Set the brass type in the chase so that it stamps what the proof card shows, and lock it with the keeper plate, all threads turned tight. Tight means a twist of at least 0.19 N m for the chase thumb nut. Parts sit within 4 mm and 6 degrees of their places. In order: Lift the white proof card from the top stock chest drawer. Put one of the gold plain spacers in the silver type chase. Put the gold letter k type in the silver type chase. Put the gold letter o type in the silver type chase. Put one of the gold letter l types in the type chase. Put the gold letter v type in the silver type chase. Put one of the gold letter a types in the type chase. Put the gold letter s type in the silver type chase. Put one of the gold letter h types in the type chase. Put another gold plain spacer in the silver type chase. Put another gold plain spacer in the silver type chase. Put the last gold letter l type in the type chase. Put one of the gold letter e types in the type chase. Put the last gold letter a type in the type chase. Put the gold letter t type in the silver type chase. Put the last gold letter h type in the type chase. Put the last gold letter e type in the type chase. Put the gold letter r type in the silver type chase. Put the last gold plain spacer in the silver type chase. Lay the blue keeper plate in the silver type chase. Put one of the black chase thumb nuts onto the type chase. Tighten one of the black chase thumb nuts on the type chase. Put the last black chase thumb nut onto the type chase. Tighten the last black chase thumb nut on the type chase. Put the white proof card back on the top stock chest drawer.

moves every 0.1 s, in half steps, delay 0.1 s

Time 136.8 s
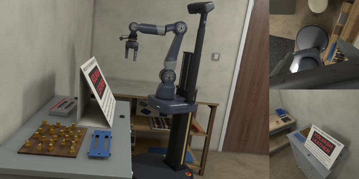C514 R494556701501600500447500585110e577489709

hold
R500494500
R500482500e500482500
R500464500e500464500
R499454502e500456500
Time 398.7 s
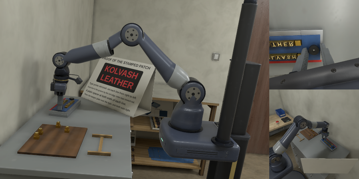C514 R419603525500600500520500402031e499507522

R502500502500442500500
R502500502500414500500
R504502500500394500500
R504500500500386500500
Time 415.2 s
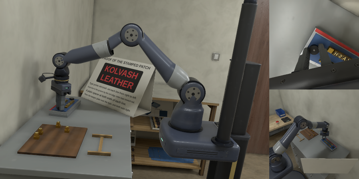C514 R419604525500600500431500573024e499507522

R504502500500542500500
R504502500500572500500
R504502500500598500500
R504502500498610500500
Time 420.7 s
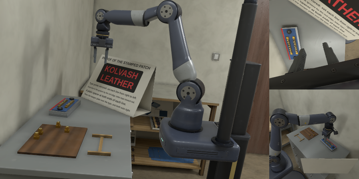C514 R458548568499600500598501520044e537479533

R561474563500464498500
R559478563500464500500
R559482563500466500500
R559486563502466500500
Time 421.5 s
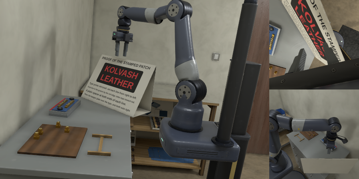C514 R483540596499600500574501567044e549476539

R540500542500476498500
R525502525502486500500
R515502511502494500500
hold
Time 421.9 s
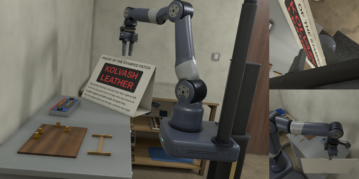C514 R490540604500600500563500578044e550476541

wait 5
R502502498
hold
hold
hold
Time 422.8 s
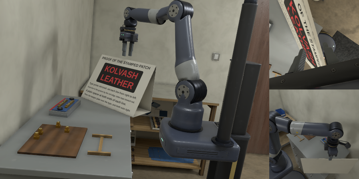C514 R490540604500600500563500578044e550476541

R504522500
R502542502
R500550502
R502544500
R504528500
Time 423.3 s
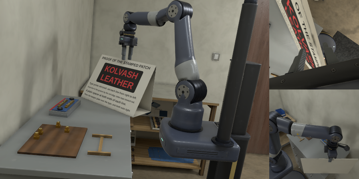C514 R489547604500600500563500578044e550477542

R504514500500500500460
R504504500500500500460
R502502500500500500460
hold
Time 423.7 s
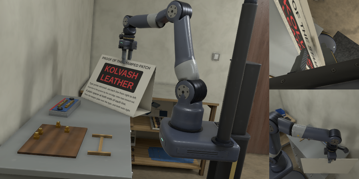C514 R490551604500600500563500578032e549477543

hold
hold
R502500498
R495494488
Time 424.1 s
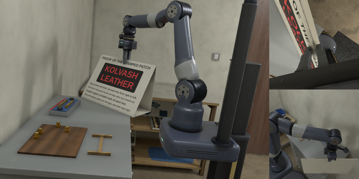C514 R489551604500600499563500578016e549477543

R485486477
R472478461
R464472452
R462468448500500502500
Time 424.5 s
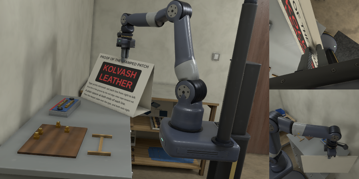C514 R486548600500600500563500578015e549477541

R466468451
R479464469
R491458484
R500454496
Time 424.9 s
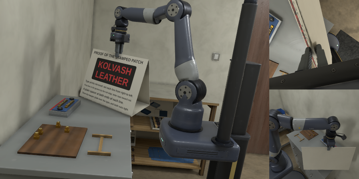C514 R478541590500600500563500577014e548476537

R502456500
R502464498500496500500
R502476494500490500500
R499488488500480500500
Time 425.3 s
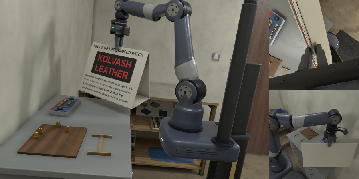C514 R477531589500600500562500578014e547476537

R499496484500474502500
R497500480500468502500
R497500476500462500500
R495500474500462500500
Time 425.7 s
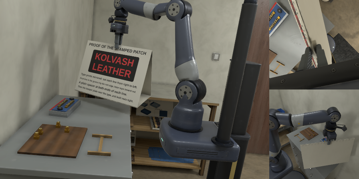C514 R476530586500600500546500589014e548476536

R495500476500462500500
R497500476500460500500
R497500476500460500500
R497500476500462500500
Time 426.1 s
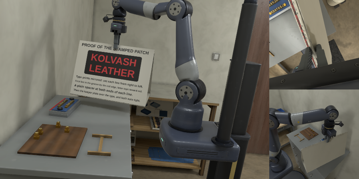C514 R474530580500600500517500599014e548475534

R497500476500462500500
R495500476500462502500
R495500478500460502500
R497500478500460500500
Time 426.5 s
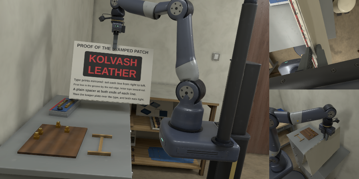C514 R473530575500600500487500599014e549475532

R497500478500462500500
R495500478500462500500
R495500478500462500500
R495500478500462500500
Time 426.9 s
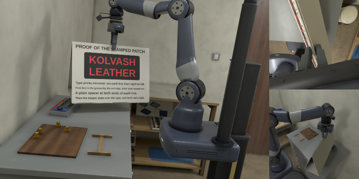C514 R471530570500600500457500590014e549475530

R497500478500462500500
R497500478500460500500
R495500478500460502500
R495500478500460502500
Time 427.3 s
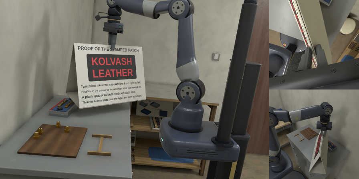C514 R470530566501600500432500573014e549474529

R495500480500462500500
R495500480500462500500
R495500478500460500500
R495500480500462500500
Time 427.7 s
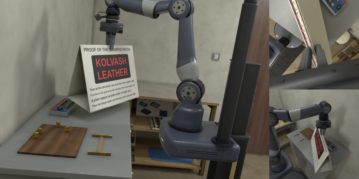C514 R468530561500600500413500549014e549474528

R495500480500462500500
R495500480500460500500
R495500480500462500500
R495500482500466500500
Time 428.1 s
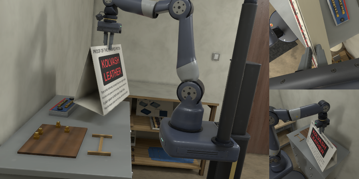C514 R466530556500600500402500520014e549474527

R495500484500472500500
R498500490498480500500
R500504494498488500500
R502516498500494500500
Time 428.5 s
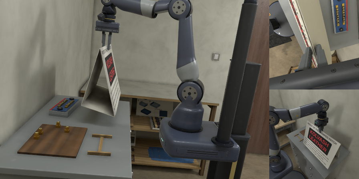C514 R464530553500600500400500498014e548474526

R504532500
R504540500
R504542500
R504536500
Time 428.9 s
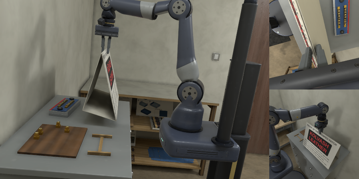C514 R464536552500600500400500496014e548474526

R502528502
R492522500
R478518499
R464518500
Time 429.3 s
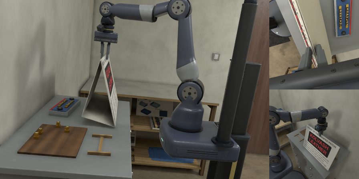C514 R463542552500600500400500496014e547475527

R456518500
R452522498
R452524498
R460524498
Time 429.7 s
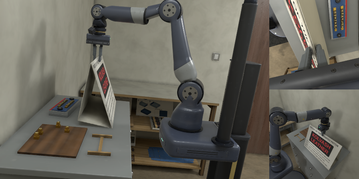C514 R453546552501600500400501496014e537478529

R468520499
R480516499
R492510498
hold
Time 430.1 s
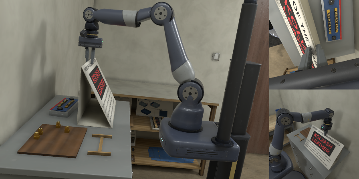C514 R445550552502600500400502496014e529482530

R500504500
hold
hold
R504500500500500500500
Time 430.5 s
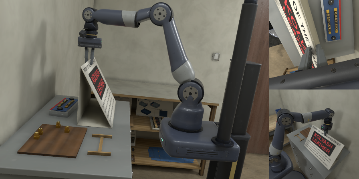C514 R445550552502600500400502496014e529482530

hold
hold
hold
R504500500500500500500
hold
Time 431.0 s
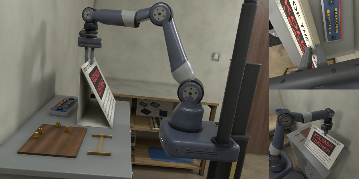C514 R445550552502600500400502496014e529482530

hold
hold
R504500500500500502530
R504504500
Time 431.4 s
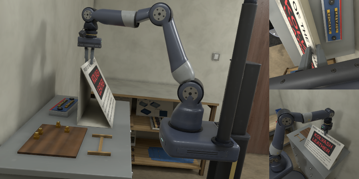C514 R445550552503600500400503496014e528483530

R502508500500500504500
R500508500500500504500
hold
R504500502500500502500
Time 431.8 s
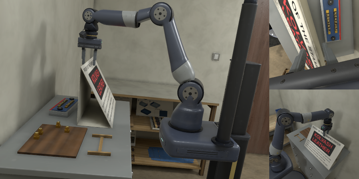C514 R445551552501600500400501496044e529482530

R504500502
R504492500
R504478500
R504462500
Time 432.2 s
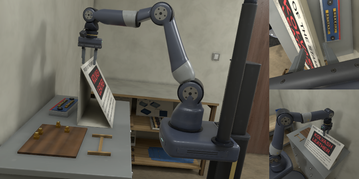C514 R445550552500600500400500496044e530482530

R504452500500500500506
R534458492
R577470481
R609474473
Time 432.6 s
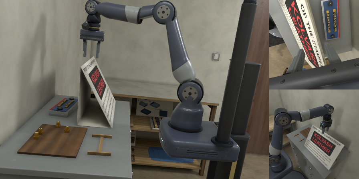C514 R449541550500600500400500496050e533480529

R615478471
R583486478
R538494490
R508502500
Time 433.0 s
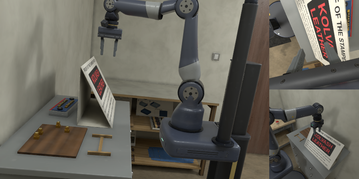C514 R469536545499600500400500496050e554473523

R502502502
hold
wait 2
R504500502
R504500504
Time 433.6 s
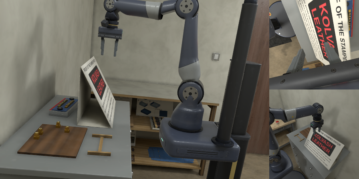C514 R469536545500600500400500496050e554473523

hold
hold
R502502500
hold
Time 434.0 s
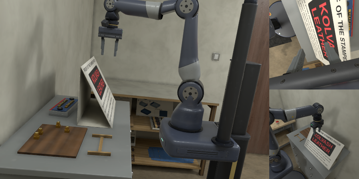C514 R469536546500600500400500496050e554473523

hold
hold
hold
hold
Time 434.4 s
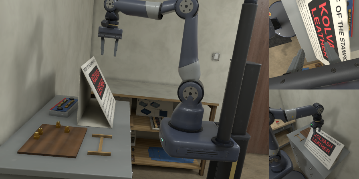C514 R469536545500600500400500496050e554473523

hold
hold
hold
hold
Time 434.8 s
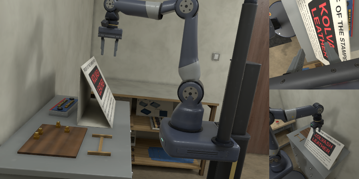C514 R469536545500600500400500496050e554473523

done
